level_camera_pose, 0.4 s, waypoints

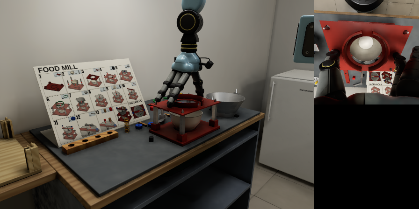R 114 242 884, -1 100 0, -73 -1 -69, 152, tips 0 -91 177, 30 124 158, 0 90 178, -30 124 158. Base. Camera 393, 0 29 96, 100 0 0
R529561471499600500427499431152t500500500i500500500m500500500r500500500 B500500500

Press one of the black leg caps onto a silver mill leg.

R529558471499600500427499431136t500511499i500501499m500487500r500501500
